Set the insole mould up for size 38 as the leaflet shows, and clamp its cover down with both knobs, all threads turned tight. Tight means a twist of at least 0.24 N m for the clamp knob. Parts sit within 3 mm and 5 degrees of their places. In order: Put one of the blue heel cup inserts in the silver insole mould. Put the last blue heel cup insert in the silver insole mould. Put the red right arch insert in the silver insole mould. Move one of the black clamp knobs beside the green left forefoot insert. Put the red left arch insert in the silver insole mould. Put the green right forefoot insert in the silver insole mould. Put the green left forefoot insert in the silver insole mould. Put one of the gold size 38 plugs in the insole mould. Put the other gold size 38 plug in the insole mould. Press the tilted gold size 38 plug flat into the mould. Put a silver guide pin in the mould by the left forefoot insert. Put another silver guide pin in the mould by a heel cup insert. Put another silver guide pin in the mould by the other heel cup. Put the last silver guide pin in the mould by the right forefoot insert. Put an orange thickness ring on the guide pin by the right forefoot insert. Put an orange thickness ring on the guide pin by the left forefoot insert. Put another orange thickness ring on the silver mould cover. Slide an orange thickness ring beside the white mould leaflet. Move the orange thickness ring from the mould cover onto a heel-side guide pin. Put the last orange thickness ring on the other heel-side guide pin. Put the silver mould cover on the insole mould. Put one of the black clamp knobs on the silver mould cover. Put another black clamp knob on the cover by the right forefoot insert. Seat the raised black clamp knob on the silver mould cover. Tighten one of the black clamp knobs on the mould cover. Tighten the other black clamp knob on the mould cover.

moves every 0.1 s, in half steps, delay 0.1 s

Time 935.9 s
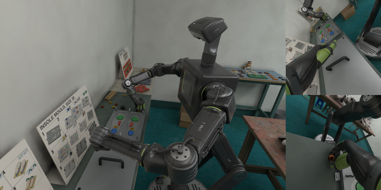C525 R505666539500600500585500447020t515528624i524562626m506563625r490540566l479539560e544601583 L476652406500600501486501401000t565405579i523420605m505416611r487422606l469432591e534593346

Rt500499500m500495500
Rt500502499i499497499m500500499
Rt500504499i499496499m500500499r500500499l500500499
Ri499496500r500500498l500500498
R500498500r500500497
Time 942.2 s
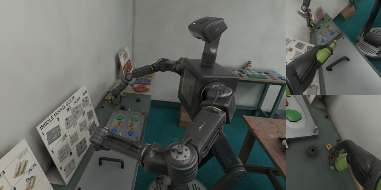C525 R461663563500600500412500453034t515522625i524571625m506571625r490540566l479539559e552593588 L477652406500600501486500401000t565405579i523420605m505416611r487422606l469432591e534593346

hold
hold
R496502501t500506500i500495500m500496500
R490508504
R491512502t500506500i500495500m500496500
R497512500t500505500i500495500m500496500
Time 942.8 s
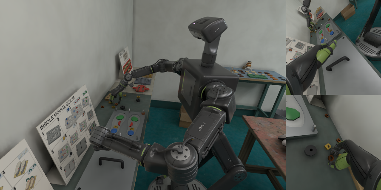C525 R460665564500600500412500453025t515527625i524567626m506567625r490540566l479539559e551594587 L477652406500600501486500401000t565405579i523420605m505416611r487422606l469432591e534593346

R503506500t500505500i500495500m500496500
Rt500505500i500495500m500496500
Rt500501499i500499499m500495500
Rt500504498i500498499m500499499
Rm500500499r500500498l500500498
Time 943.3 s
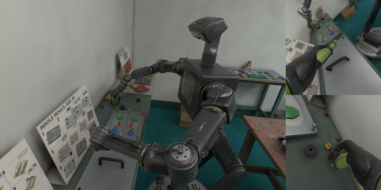C525 R459666564500600500412500453018t515530624i524563625m506563625r490540566l479539559e551595587 L477652406500600501486500401000t565405579i523420605m505416611r487422606l469432591e534593346

hold
Rt500504500r500500498
R503498497
R503480497t501503500i499498500m500498500r499501499l500501499
R503458494
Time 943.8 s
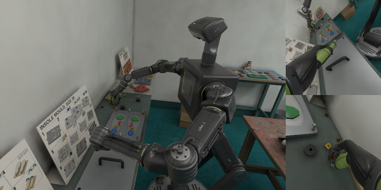C525 R460666564500600500412500453018t514531625i524563625m506564625r491540564l479539557e551595587 L476652406500600501486500401000t565405579i523420605m504416611r487422606l469432591e534593346

R502428479500504500500
R505414455500508500500
R511428420500510500500e496474504
R515458392500510500500
R516482386500510500500
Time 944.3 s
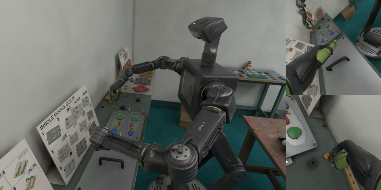C525 R461649551500600500409500458018t515531625i524563626m506564625r490541563l478540557e552588589 L477652406500600500486500401000t565405579i523420605m505416611r487422606l469432591e534593346

R514498396499510501500
R509510427
R509518459
R506512483
hold
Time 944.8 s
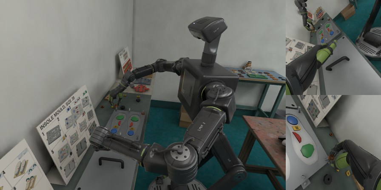C525 R464651532500600500407500462018t515531625i524563626m506564625r490541563l478540557e547594586 L476652406500600501486501401000t565405579i523420605m505416611r487422606l469432591e534593346

hold
hold
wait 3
R503502500
R506504500
R506506500
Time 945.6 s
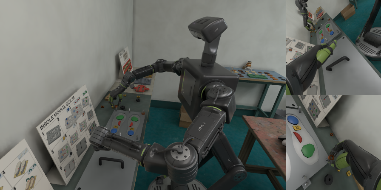C525 R464652532500600500407500462018t515531625i524563626m506564625r490541563l478540557e547594586 L476652406500600501486500401000t565405579i523420605m505416611r487422606l469432591e534593346

R503506500
R501510499
R501514499
R501520499
R501526499
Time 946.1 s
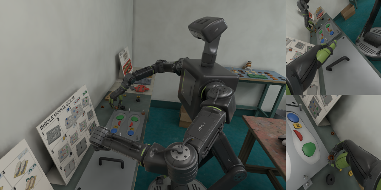C525 R464655532500600500407500462018t515531625i524563626m506564625r490541563l478540557e547595586 L476652406500600501486500401000t565405579i523420605m505416611r487422606l469432591e534593346

R504524499
R503516500
R501506499
R501502499
hold
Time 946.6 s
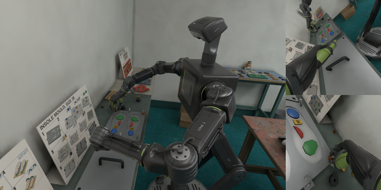C525 R464660532500600500407500462018t515531625i524563626m506564625r490541563l478540557e547597585 L476652406500600501486500401000t565405579i523420605m505416611r487422606l469432591e534593346

hold
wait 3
R503496500t500502500i500499500m500499500
R503492500t500501500i500499500m500499500
R501480499t500498500i500502500m500502500
R500466500t500496500i500504500m500505500
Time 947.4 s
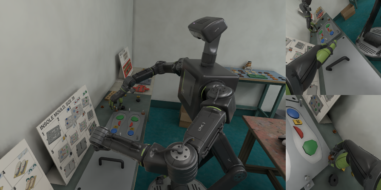C525 R464660532500600500407500463019t515530625i524564626m506564626r490541563l478540557e547597585 L476652406500600501486500401000t565405579i523420605m505416611r487422606l469432591e534593346

R493456504504494502500t500491499i500509499m500510499r500500501l500500501
R481456512507486505500i500507500m500506500r500500502
R455466530514470509500t500496500i500504500m500502500l500500501
R431478549520454517500t500499500r500500502l500500501
R421494556523444522500
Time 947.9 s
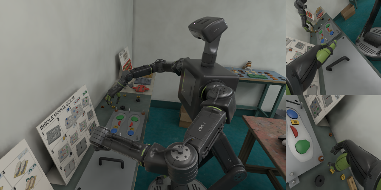C525 R457650537494600507415499448035t515522625i524572626m506572625r490541565l478540558e545594585 L477652406500600501486500401000t565405579i523420605m505416611r487422606l469432591e534593346

R425508554521442524500i500499500
R438528548517446525500l501499501
R453548537513454523500
R473556524510468518500
R491548511505482512500
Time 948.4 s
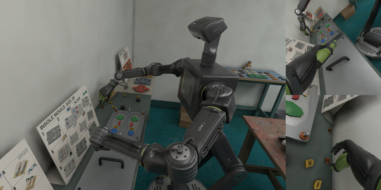C525 R439657550469594513448495415034t515522624i524571626m506571625r490541566l479539559e537600579 L476652406500600501486500401000t565405579i523420605m505416611r487422606l469432591e534593346

R500528503503492506500
hold
hold
hold
hold
R491498505t500505500i500494500m500495500
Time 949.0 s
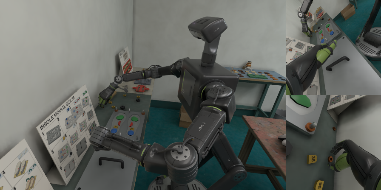C525 R438663551465593513452495412034t515522624i524571626m506571625r490541566l479539559e536604577 L476652406500600501486500401000t565405579i523420605m505416611r487422606l469432591e534593346

R484502509
R484508506t500505500i500493500m500495500
R491514502t500504500i500494500m500495500
R497510500t500504500i500494500m500495500
Rt500504500i500493500m500495500
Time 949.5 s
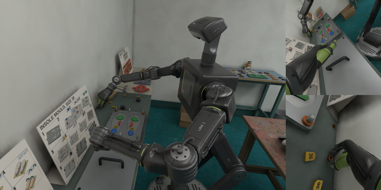C525 R434665552465593513452494412020t515528625i524562626m506564626r490541566l479539559e533606574 L476652406500600501486500401000t565405579i523420605m505416611r487422606l469432591e534593346

Rt500499500i500499500m500494500
R504504502m500494500
R514504501m500494500
R527502500m500497500
R534502499t501507499i499496499m500499499r500500499l500500499
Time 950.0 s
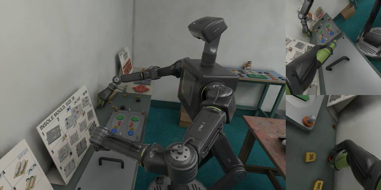C525 R435665552464593513452494412017t515527625i524561626m506556626r490541566l479539559e534606574 L476652406500600501486501401000t565405579i523420605m505416611r487422606l469432591e534593346

R534502496r500500497l500500498
R521500497i500496499m500499499l501500497
Rm500497499r500500497
Rl500501498
Rr500501498
Rt501504499i499498499m500498499
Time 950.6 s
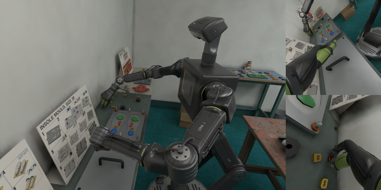C525 R440665552465593513452494412015t515528625i524559626m507558626r490541561l478540556e538605578 L476652406500600501486501401000t565405579i523420605m505416611r487422606l469432591e534593346

Rt500501500i500499500m500499500r500500501l501499501
Rt500499500i500501500m500501500
Rt500497500i500503500m500504500
Rt500495500i500506500m500506500
Rt500489500i501515500m500515500r500500502l500500501
R503500497t500494500i500516500m500512500l500500502
Rt501499499i499514499m500507499r500500502
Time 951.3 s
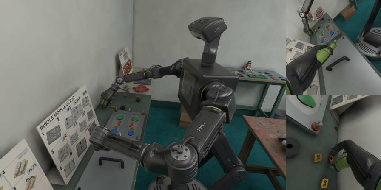C525 R440665552465593513452494412037t514519625i524570625m507571626r490540564l479539557e538605578 L476652406500600501486500401000t565405579i523420605m505416611r487422606l469432591e534593346

Rt501502500i499509500r500500502l500500502
hold
Rt500502500i500504500
Rt500506499i500499500m500498500r500500499l501500499
Ri500497500r500500497l501501498
R501494499l501500497
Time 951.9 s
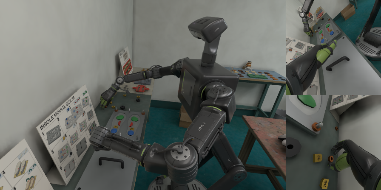C525 R440665551465593513452495412038t515523624i523580625m507572625r490540566l479539559e538605578 L476652406500600501486500401000t565405579i523420605m504416611r487422606l469432591e534593346

R503490500t500501500r500500497l500500498
R501478501i500498500r500501498l500500498
R500464500500502500500t500496500i501495500m500502500r500500502l500500502
R499460499497520494500r500500502l500499503e495474510
R499464499494542487500r500500502
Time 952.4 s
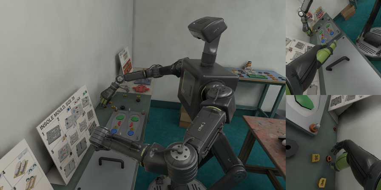C525 R440660552466593514451495413033t515524624i524574625m507571625r490541563l479539557e539601580 L476652406500600501486500401000t565405579i523420605m505416611r487422606l469432591e534593346

R497466497491558484500r500500502l500500502
R497468497487566482500e493492498
R499476496481572482500e493508493
R500490497478578485500
R500506500478578488500
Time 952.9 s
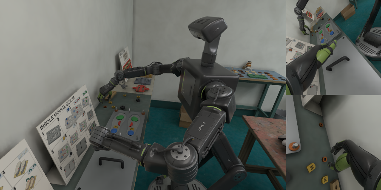C525 R440654551488598515414497448035t515522624i524572625m507572625r490541566l478539560e537599580 L476652406500600501486500401000t565405579i523420605m505416611r487422606l469432591e534593346

R500518500478572490500
R503526500482554495500
R503528500489532499500
R503518500494516500500
R503506500
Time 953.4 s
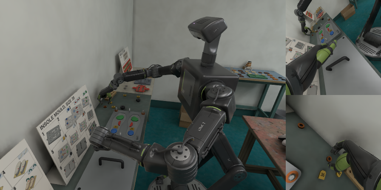C525 R440659551500600501400500500035t515522624i524572625m507572625r490541566l478539560e537604577 L476652406500600501486501401000t565405579i523420605m505416611r487422606l469432591e534593346

hold
hold
R501498499
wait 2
R498506504t500501500i500499500m500498500
R495516510t500503500i500496500m500496500
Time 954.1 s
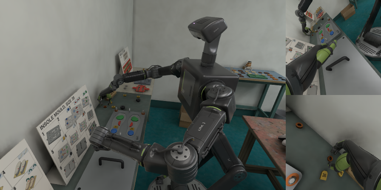C525 R440661551500600500400500503035t515522624i524572625m507572625r490541566l478539560e536604577 L476652406500600501486500401000t565405579i523420605m505416611r487422606l469432591e534593346

R498526507m500496500
R501526501t500503500i500496500m500496500
R501516499i500496500m500496500
Rt500503500m500496500
Rt500498500i500497500m500496500
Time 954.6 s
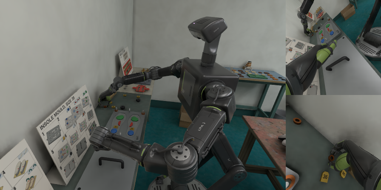C525 R439666553500600500400500503025t515526624i524566625m507566625r490541566l478539560e536606575 L476652406500600501486500401000t565405579i523420605m505416611r487422606l469432591e534593346

Ri500496500m500496500
Rm500496500
Ri499496500m500496500
Ri499496500m500495500
Ri500495500m500495500
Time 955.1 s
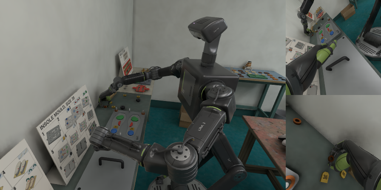C525 R439666552500600500400500503022t515524624i524562625m507559625r490541566l478539560e536607575 L476652406500600501486501401000t565405579i523420605m505416611r487422606l469432591e534593346

Rt500500501i500495500m500495500
R506498500i500495500m500495500
R504482499i500494500m500501500
R501456499i500494500
R500420494t500506499i499498499m500498499
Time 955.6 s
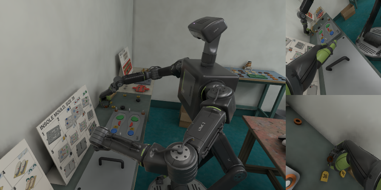C525 R440664552500600500400500503018t515522625i524556626m507555625r490541566l478539560e536606576 L476652406500600501486500401000t565405579i523420605m505416611r487422606l469432591e534593346

R504398483500502500500t501508499r500500499l500500498
R508404452500504500500r500500498
R513424419500504500500t501506499r500500497l501501498e474486489
R518458389500504500500t501505499m499497499l501501498
R520484376500504500500
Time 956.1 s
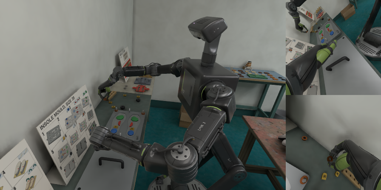C525 R442642537500600500400500506016t515525625i524557626m507554625r490541563l479540557e532601576 L477652406500600501486500401000t565405579i523420605m505416611r487422606l469432591e534593346

R522496372500504500500
R522496372500504500500
R523496371500504500500e448526434
R525498372500504500500e447522427
R523496371500504500500
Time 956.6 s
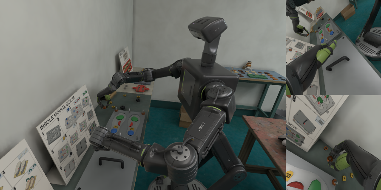C525 R447642503500600500401500510016t515525625i524557626m506553625r490541563l479540557e519608560 L476652406500600501486501401000t565405579i523420605m505416611r487422606l469432591e534593346

R523496371500504500500
R523498374500504500500
R522502378500504500500
R521514392e473512411
R518530413e487512429
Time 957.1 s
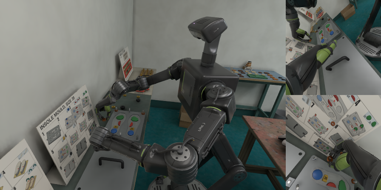C525 R452643472500600500401500513016t515525625i524557626m506553625r490541563l479540557e510613539 L476652406500600501486501401000t565405579i523420605m505416611r487422606l469432591e534593346

R512542451e499518457
R505542482497502500500t499504499m500499500e506518483
R503528500
hold
hold
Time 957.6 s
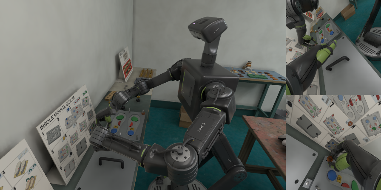C525 R454652463500600500401500515016t514525624i524557626m506554626r490541563l479540557e509617529 L476652406500600501486501401000t565405579i523420605m505416611r487422606l469432591e534593346

hold
hold
hold
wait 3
R503498506
hold
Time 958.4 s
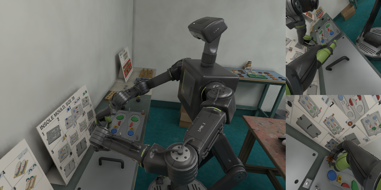C525 R454652463500600500401500514016t514525624i524557626m506554626r490541563l479540557e509617529 L476652406500600501486501401000t565405579i523420605m505416611r487422606l469432591e534593346

hold
Rt501504500i500496499m500497499
hold
R501496501504500502500
R499496501519500507500
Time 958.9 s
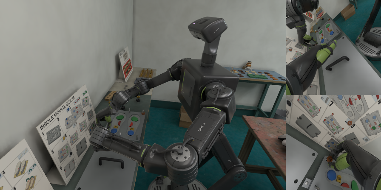C525 R454652463500600501401500515013t514526625i524555625m506552625r490541563l479540557e509617529 L476652406500600501486501401000t565405579i523420605m504416611r487422606l469432591e534593346

R496496501533500513500t501506499i499497500m500498500
R496496501525500510500
Rt500506500i500497500r500500503l500499503
hold
R503498503500500500500t500505500
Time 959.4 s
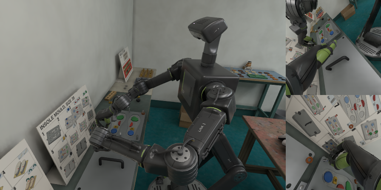C525 R453651464494598517401492514003t515533624i524552625m506550625r490540564l479539558e507615524 L476652406500600501486501401000t565405579i523420605m505416611r487422606l469432591e534593346

Rt500505500m500501500
Rt500505500
Rt500505500
R503498503t500499500i500504500m500507500
R507496523493508501500t500485500i501520501m500518500
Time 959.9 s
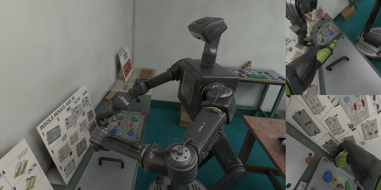C525 R453651464494598517401492514000t515540624i524551625m506551625r490540566l479539560e507615524 L476652406500600501486501401000t565405579i523420605m504416611r487422606l469432591e534593346

R516496550487520504500t500483500i500516501m500518500
R520496579477534507500i500514500m500513500
R520496600467548511500
R507496607464556517500t500498500e547522579
R491496600465558521500e543516566
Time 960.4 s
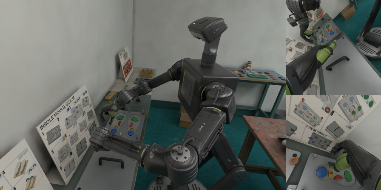C525 R456651481490599499410491543033t515523624i524571626m506571625r490540566l479539560e514620537 L477652406500600501486501401000t565405579i523420605m505416611r487422606l469432591e534593346

R472496585468558524500
R455498573470560527500
R439502561476558533500
R430510550478558536500
R434530541483554535500e499520463
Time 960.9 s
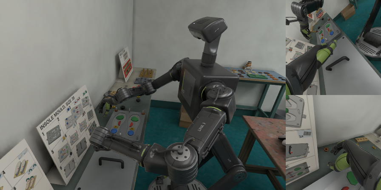C525 R444650501459590485448491585034t515522624i524571626m506571625r490540566l479539560e522625546 L477652406500600501486501401000t565405579i523420605m505416611r487422606l469432591e534593346

R447550531488546532500e498520456
R468554518495532524500e500520462
R490546507498518513500
R501528501500508506500
hold
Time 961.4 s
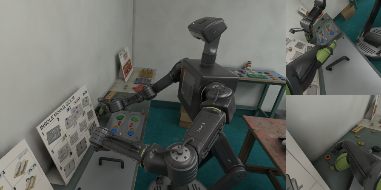C525 R433662507439579495480491597034t515522624i524571626m506571625r490540566l479539560e523630538 L476652406500600501486501401000t565405579i523420605m505416611r487422606l469432591e534593346

hold
R500498500
hold
hold
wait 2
R483502505t500505500i500495500m500497500
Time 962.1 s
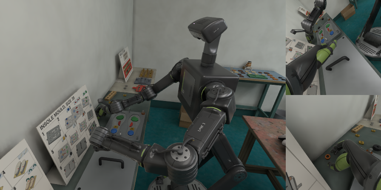C525 R433662507438578495480490597034t515522624i524571626m506571625r490540566l479539560e523630537 L476652406500600501486501401000t565405579i523420605m505416611r487422606l469432591e534593346

R467508508t500506500i500494500m500496500
R467514505t500506500i500494500m500496500
R480518502t500505500i500494500m500495500
R493510501t500504500i500494500m500496500
R500502500t500504500i500494500m500495500
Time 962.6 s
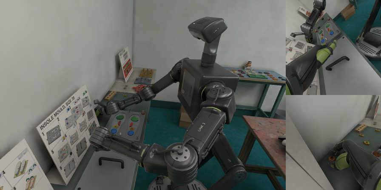C525 R426665508438579495480491598021t515529624i524564626m506566625r490540566l479539560e521629533 L476652406500600501486501401000t565405579i523420605m505416611r487422606l469432591e534593346

Rt500499500i500494500m500501501
Ri500494500m500501500
R509500495i500493500
R518500487t500503499i499498499m500499499
R528500480t500506498i499499498m500496499r500500499l500500499
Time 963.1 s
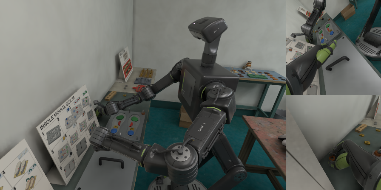C525 R426665507438578495480490598016t515529625i524554626m506566625r490540566l479539560e521629533 L476652406500600501486501401000t565405579i523420605m505416611r487422606l469432591e534593346

R535498476t500506499i499500499r500500497l500500498
R532498479l501500497
R523498484r500500497
R512498492r500501498l500501498
Ri500499500
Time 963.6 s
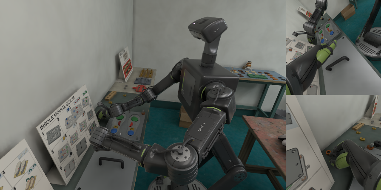C525 R434666502438578495480490597007t516536623i523553625m506562624r490540562l479539556e524632532 L477652406500600501486501401000t565405579i523420605m505416611r487422606l469432591e534593346

Rt500501500m500499500
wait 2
Rt500499500i500502500m500501500
Rt500493501i501510501m500505501r500500502l500500502
Rt499487501i501518501m500509501l501499503
Rt500487501i500516500m500509501
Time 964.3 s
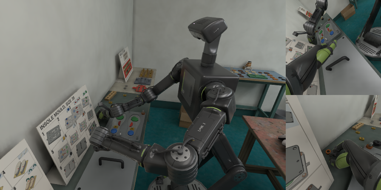C525 R434666502438578495480490597010t515534624i523555625m506563625r490541562l478540556e524632532 L476652406500600501486501401000t565405579i523420605m504416611r487422606l469432591e534593346

Rt500492500i500510499m500507500r499500502l500500502
Ri500504500m500503500
Rr500500502l500500501
Rm500499500r500499501
Rr500499501
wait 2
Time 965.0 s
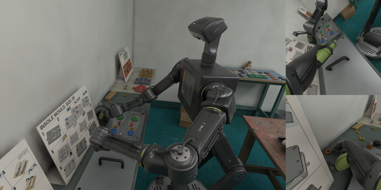C525 R433666502438578495480490597035t515522624i524572626m506572625r490540566l479539560e524632532 L476652406500600501486501401000t565405579i523420605m505416611r487422606l469432591e534593346

R501494501
R501484501e494492505
R501468501e491488508
R501468501500486494500e493486522
R498480504504466483500e497482541
R495490507507448475500e497474556
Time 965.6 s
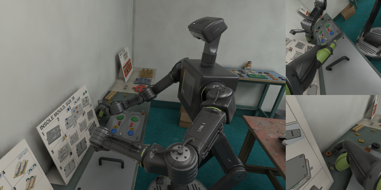C525 R434661501440579493476491597035t515522624i524572626m506572625r490540566l479539560e522630535 L476652406500600501486501401000t565405579i523420605m505416611r487422606l469432591e534593346

R495492507512436468500e494464562
R496492504516428467500e490456558
R494492503520426468500e485452546
R494492500525424472500
R496492498528426475500
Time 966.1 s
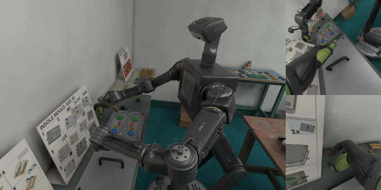C525 R433660502474594478425494566035t515522624i524572626m506572625r490540566l479539560e521621549 L476652406500600501486501401000t565405579i523420605m505416611r487422606l469432591e534593346

R497492500531428480500
R499494499530434486500
R501500499525448491500
R503508500514468495500
R503510500509484498500
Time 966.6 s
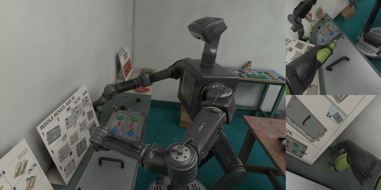C525 R433659502499600496401499510035t515522624i524572626m506572625r490540566l479539560e516611553 L476652406500600501486501401000t565405579i523420605m505416611r487422606l469432591e534593346

R503506500
hold
hold
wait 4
R501498499
hold
